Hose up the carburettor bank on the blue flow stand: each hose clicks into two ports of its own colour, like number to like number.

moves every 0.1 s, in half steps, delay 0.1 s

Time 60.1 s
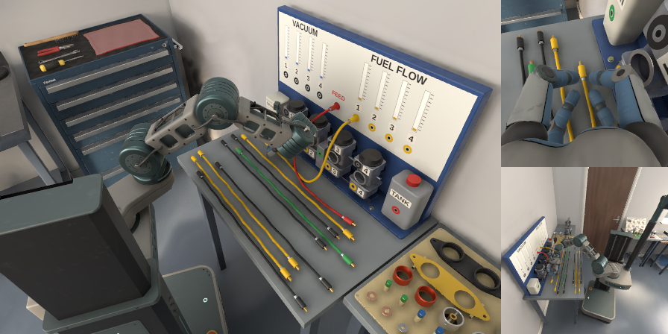C543 R504685476475570567583551478028t500476657i523500657m500523657r476500657e470605416

R501540502
R500532500
R498518501
Rm500502501r498500501
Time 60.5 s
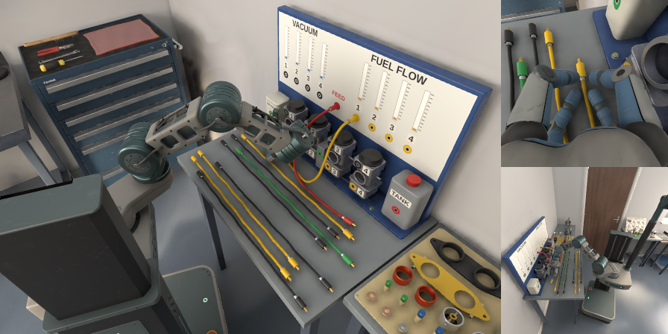C543 R504692477475569568583551478025t500476657i523500657m500520656r479500656e471609418

Rt500505500i496500500m500498501r501500502
hold
Rt500505500i496500500m500499502r501500502
Rt500505500i496500500m500498501r502500501
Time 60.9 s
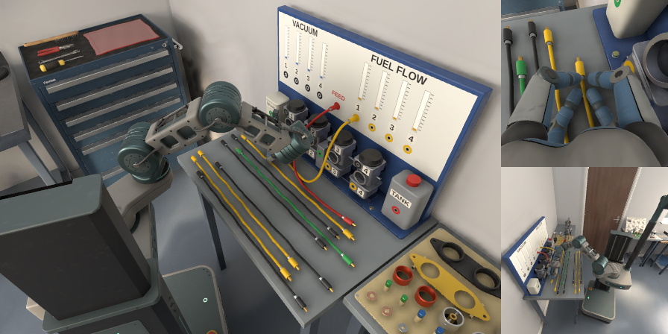C543 R504693477476570567583551478018t500481657i520500657m500517656r483500656e471609418

Rt500505500i496500500m500497501r502500501
Rt500505500i496500500m500497501r503500501
Rt500505500i496500500m500501500r504500500
Rt500505500i496500500r499500500
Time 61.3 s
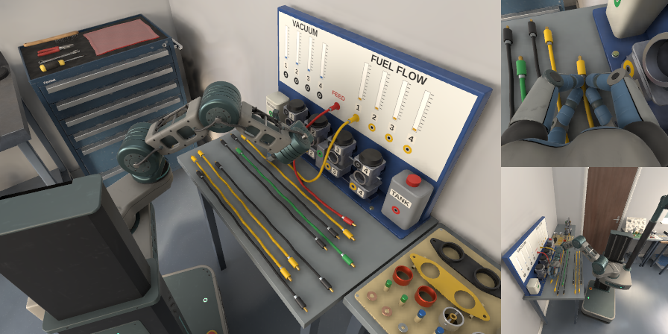C543 R504693476476570567583551478010t500487658i515500657m500516658r484500658e471609418

Rt500505500i495500500r499500500
Rt500505500i495500500m500501500
Rt500506500i495500500
Rt500507499i494500499
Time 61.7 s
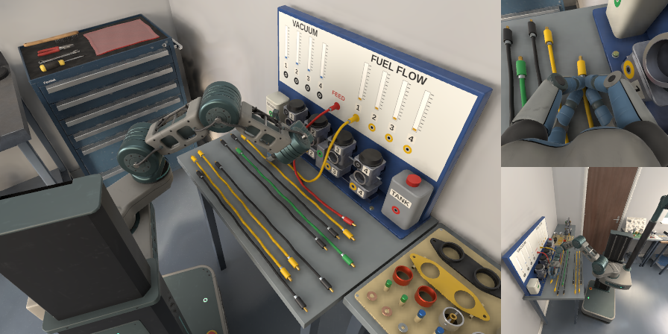C543 R504693477476570567583551478006t500491659i513500658m500516657r484500657e471609418

Rt500507499i493500499
Ri491500498
Ri490500498
Rt500507497i492500497
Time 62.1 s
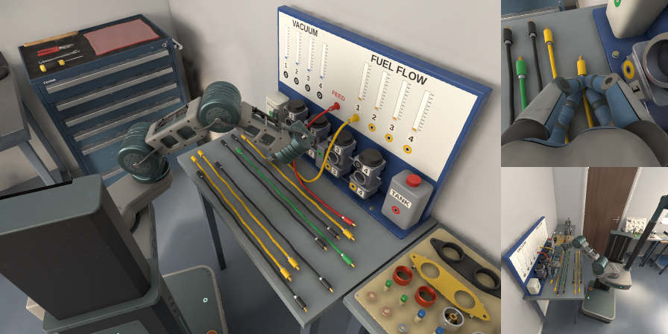C543 R504693477476570567583551478005t500492660i512500660m500516657r484500657e471609418

Rt500521487i471500481m500479488r521500488
Rt500535474i453500459m500461470r539500470
Rt500543462i445500440m500451453r549500453
R500500500t500540465i447500444m500456458r545500457
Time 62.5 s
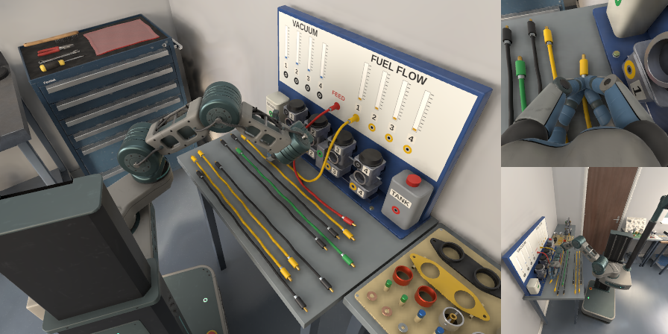C543 R504693477475570567583551478000t500494659i510500660m500512655r487500655e471609418

Rt500536472i452500455m500462468r539500467
Rt500531477i458500464m500469475r533500475
Rt500526483i464500473m500475483r526500482
Rt500523485i468500477m500478486r523500485
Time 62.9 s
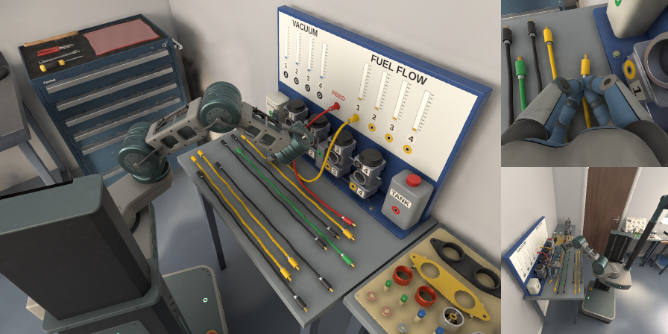C543 R504693477475570567583551478000t500494659i510500660m500512655r488500655e471609418

hold
hold
Rm500477485
hold
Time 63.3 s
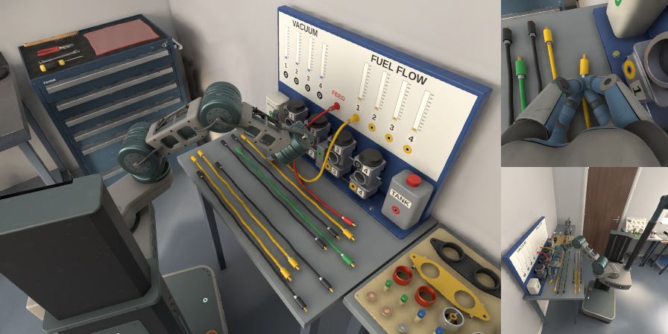C543 R504693477475570567583551478000t500494659i510500660m500512655r487500656e471609418

hold
Rt500520487i471500479m500480487r521500487
Rt500505493i487500489m500492494r509500494
Rt500486499i506500496m500506500r495500500
Rt500483499i512500498m500510502r490500502
Rm500510502r490500502
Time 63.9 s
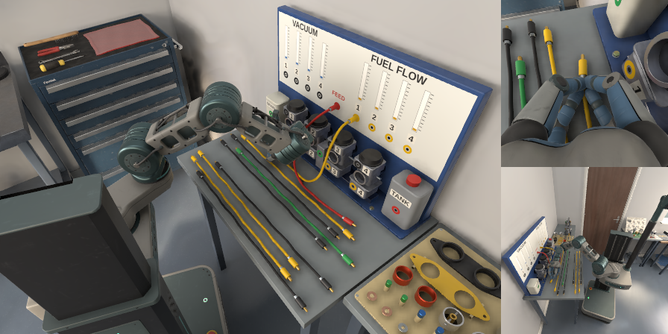C543 R504693477475570567583551478009t500488657i513500657m500516656r484500656e471609418

Ri508500501m500510502r490500502
Rm500510503r490500503
Rm500511503r490500503
R499504503i501500500m500511504r489500504
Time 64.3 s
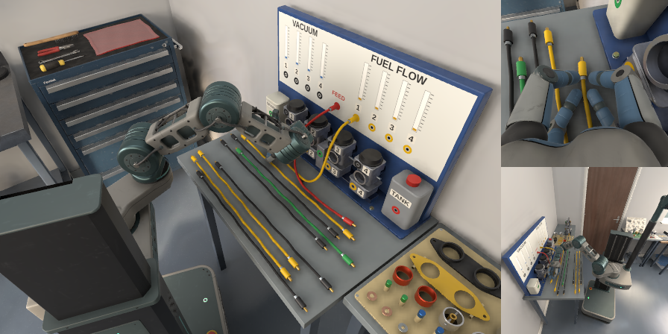C543 R504693477475570567583551478024t500477658i523500657m500519655r481500655e471609418

R498506510m500511504r489500504
R495506515m500511504r489500504
R493508520m500511504r489500504
R493508520t500506499i495500500m500501502r499500502
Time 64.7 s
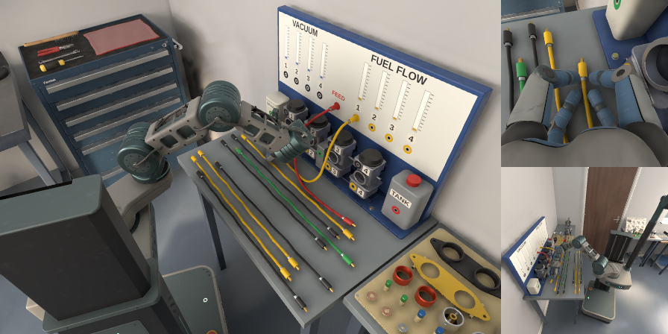C543 R504692478476570567583550478026t500477658i523500657m500522656r478500656e471609419

Rt500506500m500499502r501500502
Rt500505500i495500500m500498501
Rt500505500i495500500m500498501r502500501
R497506503t500505500i495500500m500498501r502500501
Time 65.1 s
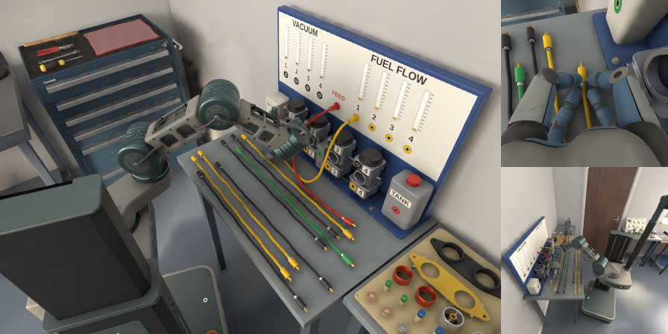C543 R503692480476570567583550478017t500482658i519500657m500518656r482500656e470609420

Rt500505500i495500500m500498501r502500501
Rt500505500i495500500m500497501r503500501
Rt500505500i495500500m500497501r503500501
Rt500505500i495500500m500501500r499500500
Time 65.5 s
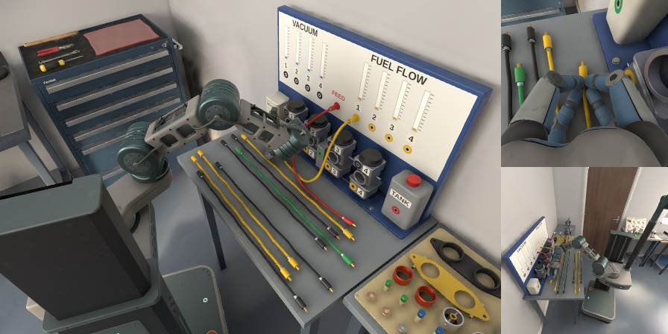C543 R503693480476570567583551478009t500489658i513500658m500516657r484500657e470609420

Rt500506500i494500500m500501500
Rt500507499i493500499
Rt500508498i492500498
Ri490500498
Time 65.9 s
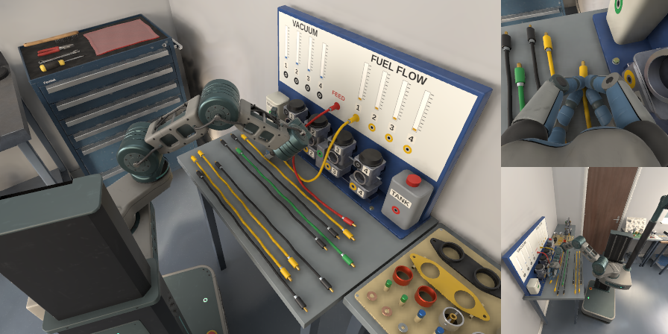C543 R503693480476570567583551478006t500491660i512500660m500516657r484500657e470609420

Rt500509495i488500494m500495498r505500498
Rt500521487i470500480m500476487r523500487
Rt500534475i454500459m500460469r540500469
Rt500541465i446500442m500452454r548500454
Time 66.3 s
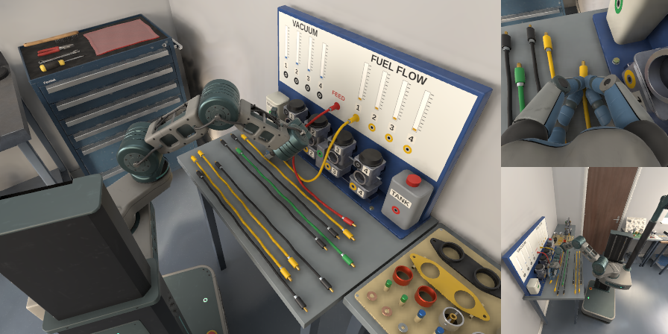C543 R503693480475570567583551478003t500493659i510500660m500515656r485500656e470609420

Rt500537470i450500451m500457462r543500462
Rt500533475i455500459m500463470r538500470
Rt500530478i458500465m500468475r533500475
Rt500526482i463500471m500472480r529500480
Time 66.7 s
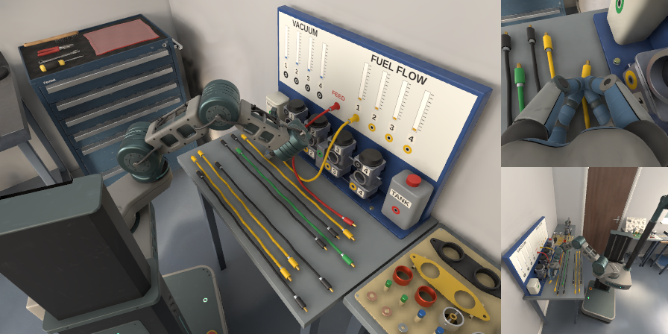C543 R503693480475570567583551478000t500493659i509500659m500512655r487500656e470609420

Rt500523484i467500474m500475482r526500482
Rt500508492i484500487m500488492r512500492
Rt500490498i506500496m500505500r496500500
Rt500484500i513500499m500511502r490500502
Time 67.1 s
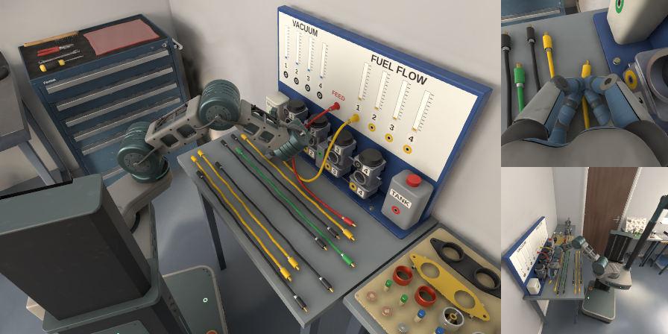C543 R503693480475570567583551478001t500493658i510500659m500513656r487500656e470609420

Rt500485501i512500500m500511502r489500502
Rm500511502r489500502
Rt500497500m500510503r490500503
Rm500511504r489500504
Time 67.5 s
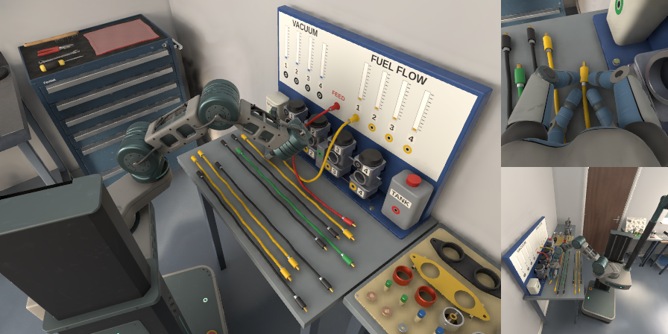C543 R503693480475570567583551478023t500477658i522500657m500519655r481500655e470609420

R499504503m500511504r489500504
R497506508m500512504r488500504
R495506513m500512504r488500504
R493508518m500512504r488500504
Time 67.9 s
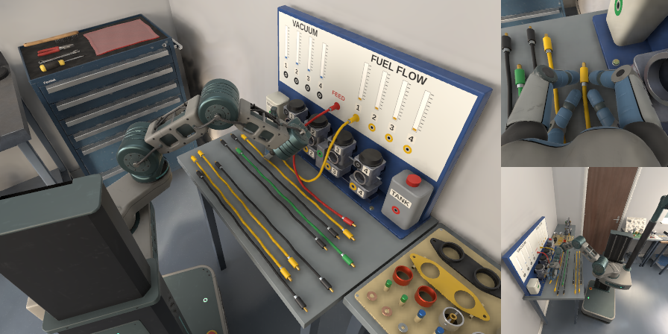C543 R503692480476570568583550478025t500476658i523500658m500521656r479500656e470608421

R494508518t500505500i495500500m500501503r499500503
Rm500499502r501500502
Rt500505500i495500500m500498501r502500501
Rt500505500i495500500m500497501r503500501
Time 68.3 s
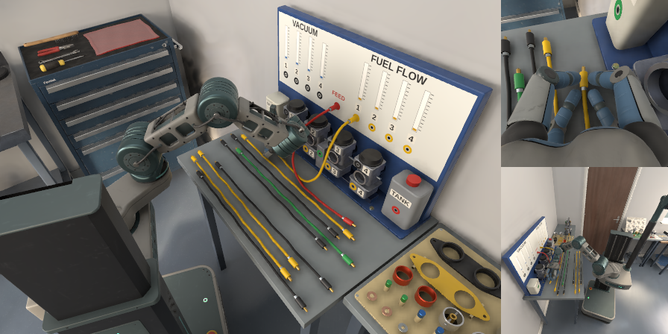C543 R502692482476570567583550478021t500480658i520500658m500520657r480500657e469608422

R497506503t500505500i495500500m500498501r502500501
Rt500505500i495500500m500498501r502500501
Rt500506500i495500500m500497501r503500501
Rt500506500i495500500m500496501r504500501
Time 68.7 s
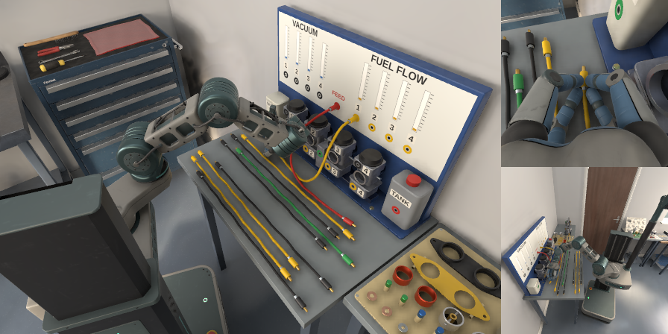C543 R502693483476570567583550478012t500486658i515500658m500517657r483500657e469608422

Rt500506500i494500500m500501500r499500500
Rt500506499i494500499
Rt500507499i493500499m500501499
Rt500508498i492500498
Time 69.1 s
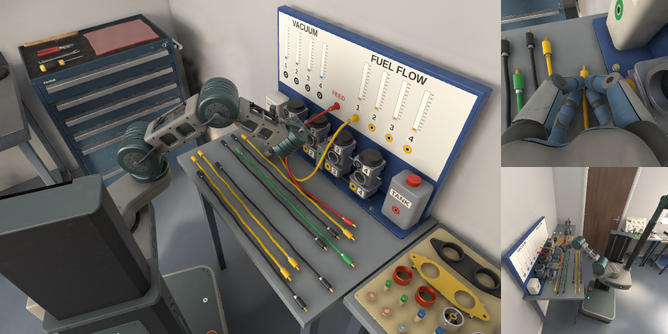C543 R502693483476570567583551478007t500491659i511500659m500516657r484500657e469608422

Rt500503498i491500498
Rt500510495i486500493m500492497r508500497
hold
Rt500511495
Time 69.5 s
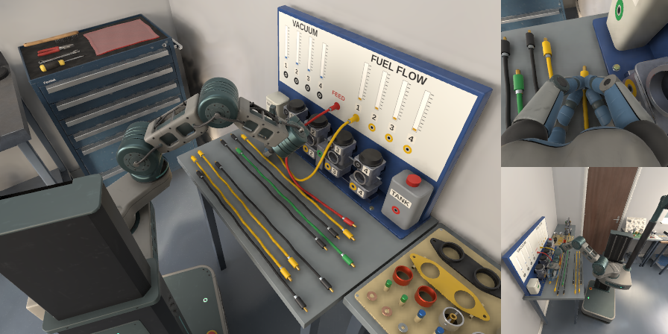C543 R502693483475570567583551478007t500491660i511500660m500516657r484500657e469608422

hold
hold
R499474503
R498444501
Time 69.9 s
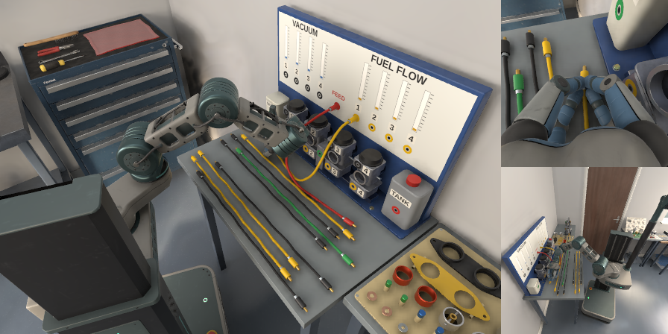C543 R502692483475570567583551478006t500492660i510500660m500516657r484500657e470609422

R497416497500502500500
R497402488500504500500
R494398470496508500500
R489400453491516499500
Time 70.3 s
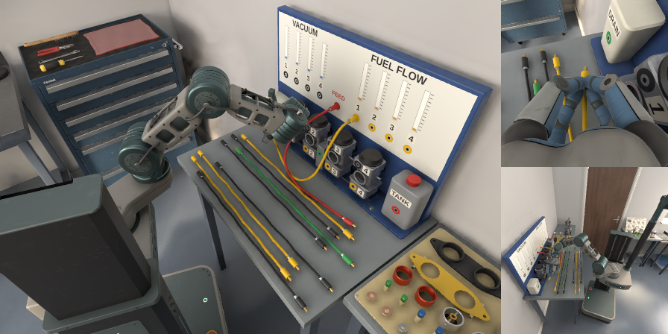C543 R501674481477570567583550476005t500492660i510500660m500516657r484500657e465600421

R481406441489528500500
R478416442487538501500
R479438461487548499500
R480462484488556497500
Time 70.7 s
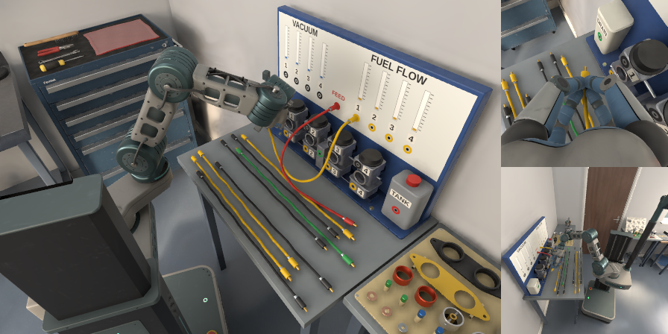C543 R499655469493576565575547453005t500492660i510500660m500516657r484500657e448585417

R482484503491560495500
R485496511494562496500
R486502513499562494500
R487506514505562491500
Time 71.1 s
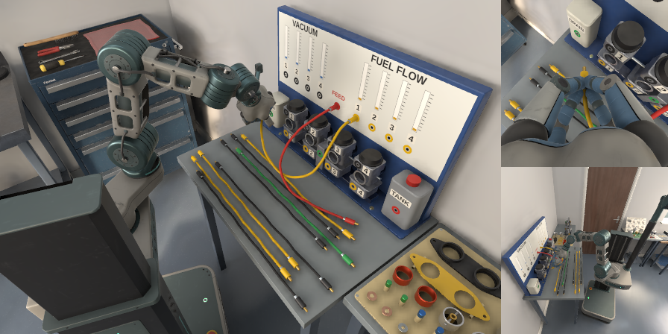C543 R496652470523579558548542423005t500492660i510500660m500516657r484500657e422577424

R489522515509562490500
R496544517512558488500
R505576517514548487500
R511602517512540488500
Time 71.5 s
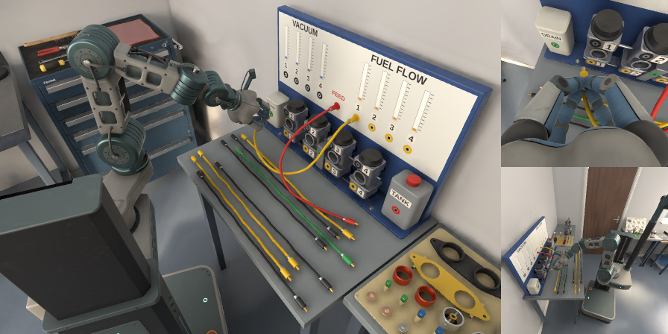C543 R495661473553570547513549414005t500492660i511500660m500516657r484500657e404576431

R518610516511530491500
R520602516508520492500
R526574520505512496500e567538526
R531544522503506497500
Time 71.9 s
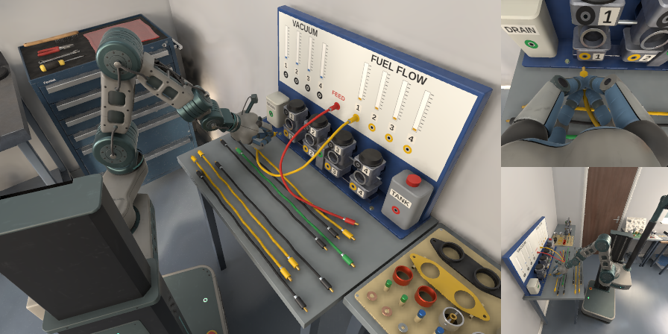C543 R499679476563565542502553415005t500492660i511500660m500516657r484500657e415579434

R520520516
R509508505
hold
hold
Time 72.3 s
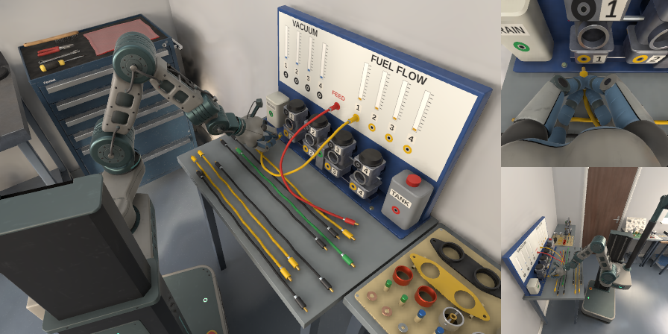C543 R503683478565564542501554416005t500492660i511500660m500516657r484500657e421583437

hold
hold
R512500508502504499500
R523500514503506497500
R527500517
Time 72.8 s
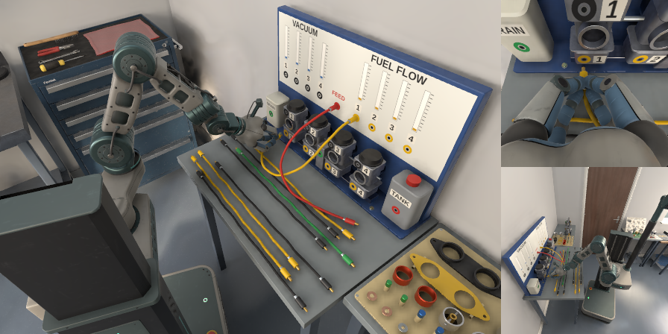C543 R504683479565563542500555416005t500492660i511500660m500516657r484500657e422584438

R523498512
R514498507
hold
hold
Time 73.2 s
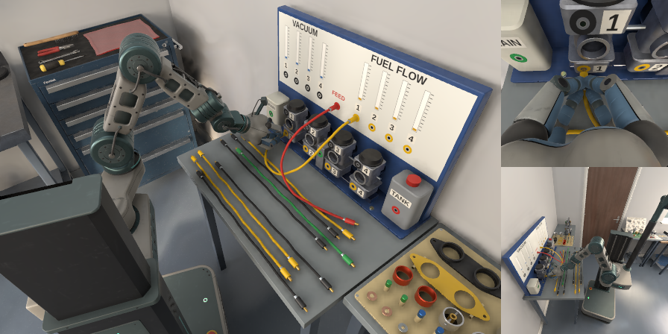C543 R507683481566563541499555417005t500492659i511500660m500516657r484500657e424585440

R508498503
hold
R511498506
R519496509
R527494512
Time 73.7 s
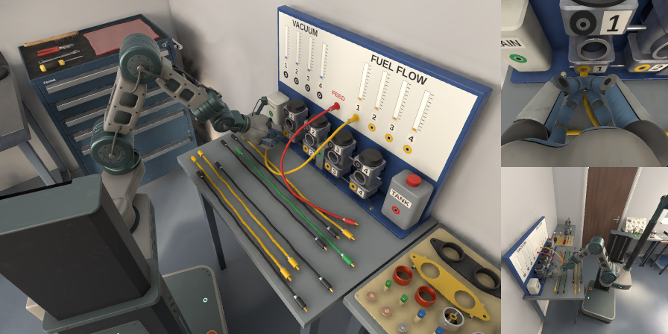C543 R508683482566563541499555417005t500492659i511500660m500516657r484500657e424585440

R528494514
R528492514
hold
hold
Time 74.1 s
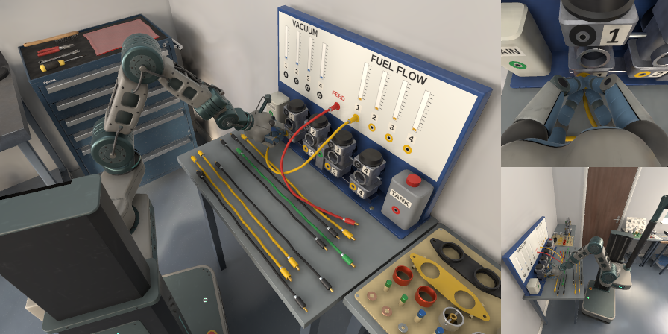C543 R510683483566564541499555416005t500492659i511500660m500516657r484500657e425586441

R518496507
hold
R513498505t500508495i489500493m500494497r506500497
R502500499t500498498i499500496m500499499r501500499
R497498497t500488498i509500497m500505500r495500500
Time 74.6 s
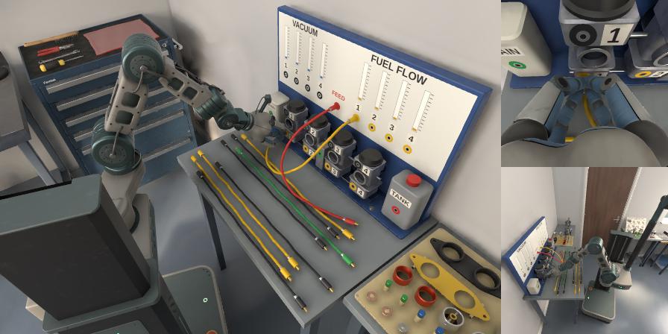C543 R510683483566563541499555416006t500491659i511500659m500516657r483500657e425586441

R497496499t500485499i512500499m500507501r493500501
R494490496i510500500m500507501r493500501
R485478491i506500500r496500500
R474456485500502500500m500502500r499500500
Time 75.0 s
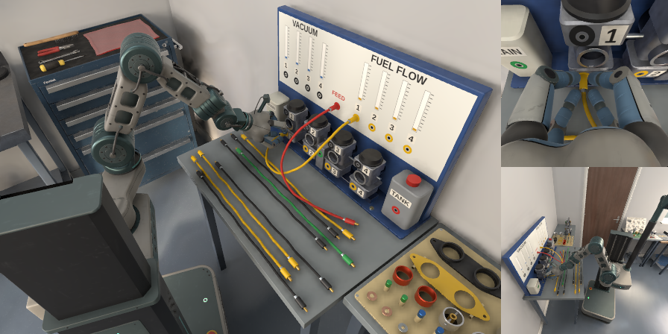C543 R509680482567562541500555417027t500477658i522500658m500523658r476500658e422584439

R463432479499506503500
R460412473499512507500i501500500
R465398469498518512500
R483406451498526516500
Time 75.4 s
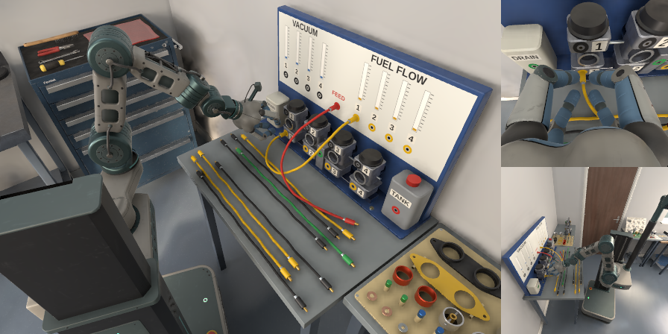C543 R502666477567564537493555417029t500476658i523500658m500524658r476500658e409579437

R511426424500530522500
R537454404501532523500
R555478394500532522500
R559492394499530522500
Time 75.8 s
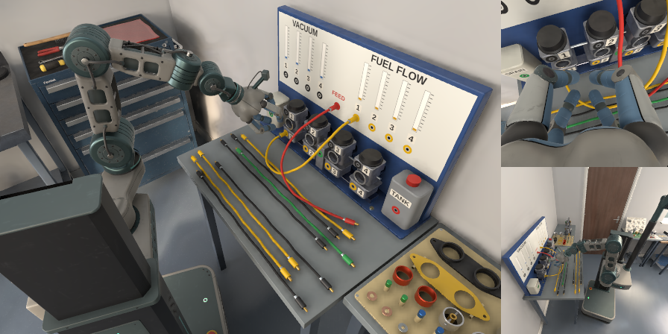C543 R505652461563574523468552421029t500476658i524500658m500524658r476500658e398575433

R559498394498530520500
R561500394499530518500
R560500396498530516500
R560498396497532514500
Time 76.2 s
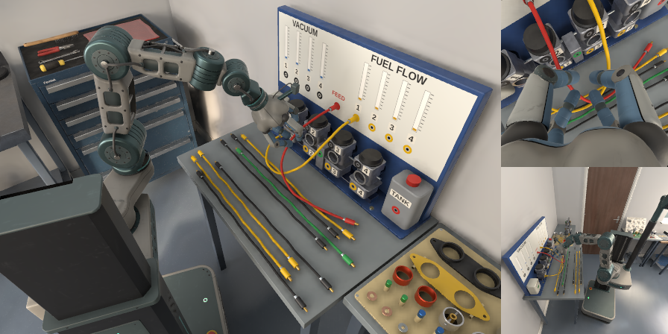C543 R518652438555583509444545430029t500476658i524500658m500524658r476500658e412577430

R560498396497532514500
R558502397497534512500
R558510397492534508500
R551534409489534500500
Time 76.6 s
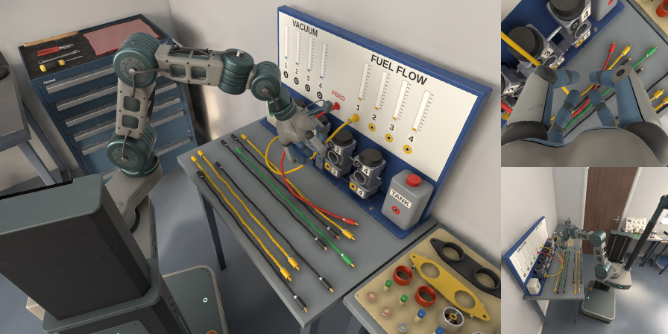C543 R532653416547588494425536445029t500476658i524500658m500524658r476500658e428580426

R540564426486534487500
R526590454484532477500
R507606482482526468500
R496600500482518468500
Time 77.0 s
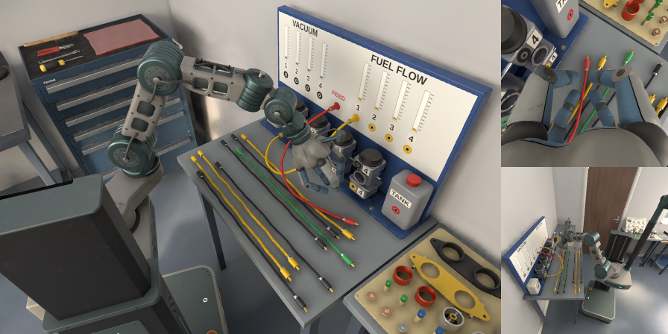C543 R540670401554580472418542462029t500476658i524500658m500524658r476500658e441587426

R492578506486510473500
R494548507490506482500
R495522504
hold
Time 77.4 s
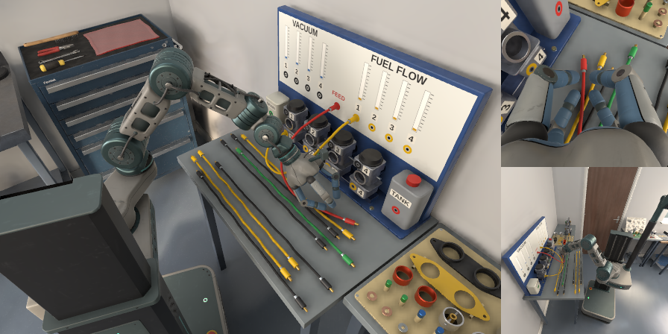C543 R539681402562570464422550463029t500476658i524500658m500524658r476500658e443592431

hold
hold
R519502490500494500500t500498500i502500500m500502500r498500500
R542504476500490500500
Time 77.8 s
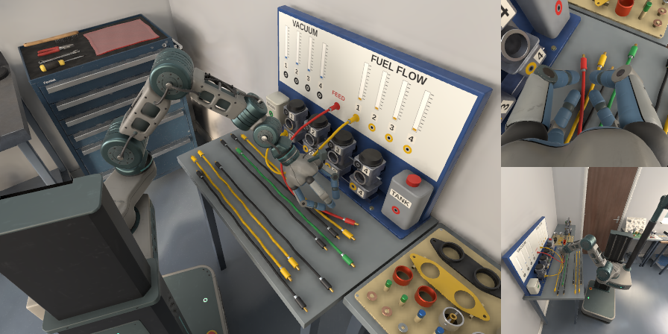C543 R539681402562570464422550463029t500476658i524500658m500524658r476500658e443592431

R560506462500486500500t500499500m500501500
R566508461502484499500
R553514467502486499500
R538524477499490498500
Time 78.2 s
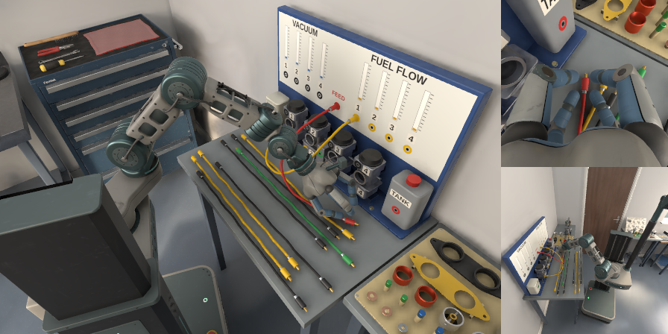C543 R552683395565570471426550456032t500475658i525500658m500525658r475500658e451595424

R519532490499494498500
R508536499
R506528508
R507516517
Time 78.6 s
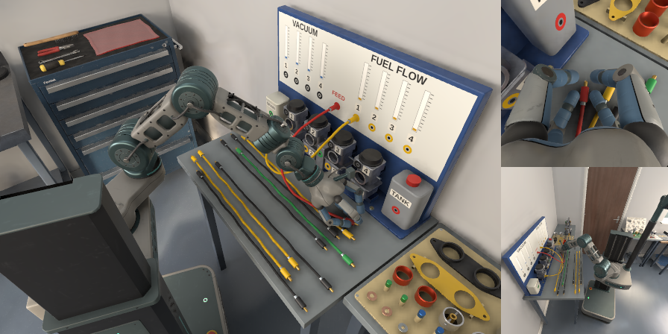C543 R556690393566570473427550453032t500475658i526500658m500525658r475500658e457599420

R511506521
R511500521
R494500518
R477502512
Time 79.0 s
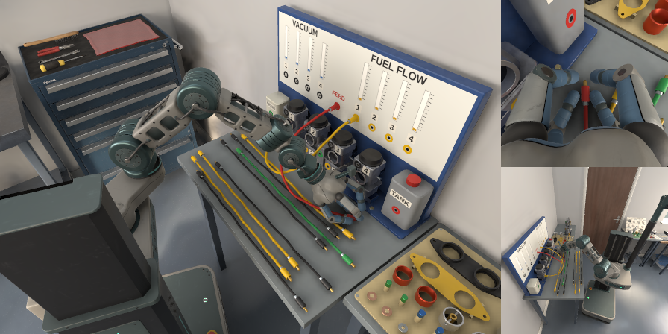C543 R557691398566570473428551453031t500475658i525500658m500525658r475500658e458601423

R472508505
R480514504
R488514503
Rm500503501
